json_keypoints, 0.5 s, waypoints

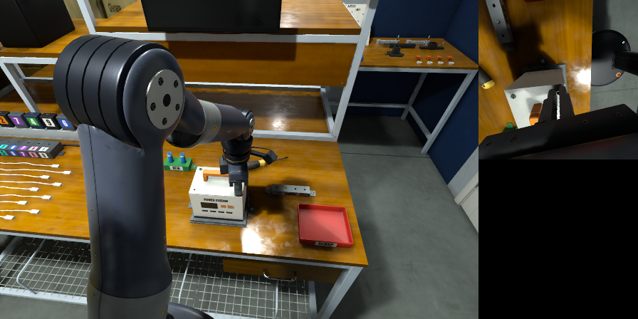R 461 -109 151, -2 1 -100, -98 -20 1, 8. Base. Camera -9 -187 710, 72 11 -68, 13 -99 -3
{"arm": {"points": [462.6, -110.2, 270.8, 474.2, -106.3, 150.6, 447.1, -111.7, 151.0]}, "base": [0.0, 0.0, 0.000]}

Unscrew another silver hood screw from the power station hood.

{"arm": {"points": [463.2, -109.7, 270.4, 465.5, -100.5, 150.3, 455.9, -118.1, 150.5]}, "base": [-0.1, 0.0, 0.000]}
